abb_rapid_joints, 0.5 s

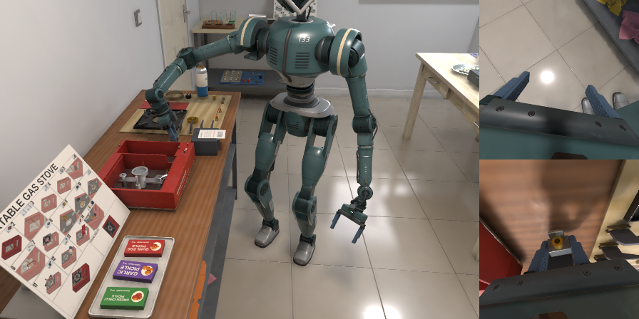R joints 50 62 -63 78 92 -82 -114, 435 -386 839, -15 28 -95, -83 -56 -3, 39. L joints -10 18 0 33 -64 25 -124, 224 370 467, 51 -17 -84, -35 -94 -2, 110. Torso joints 434. Base. Camera 1485 633 1618, -71 -46 -53, -54 84 -1
T_ROB_R: MoveAbsJ [49.6,61.8,-63.5,78.0,92.4,-82.0,-113.9], vmax, fine, tool0;
T_ROB_R: g_MoveTo 39.0;
T_ROB_L: MoveAbsJ [-10.2,17.9,-0.2,33.1,-63.7,25.4,-123.6], vmax, fine, tool0;
T_ROB_L: g_MoveTo 110.0;
Set_torso [433.7];
Set_base [0.0,0.0,0.0];

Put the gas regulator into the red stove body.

T_ROB_R: MoveAbsJ [49.9,65.7,-65.5,89.2,73.0,-72.2,-107.3], vmax, fine, tool0;
T_ROB_R: g_MoveTo 29.1;
T_ROB_L: MoveAbsJ [-10.2,17.9,-0.2,33.0,-63.7,25.4,-123.7], vmax, fine, tool0;
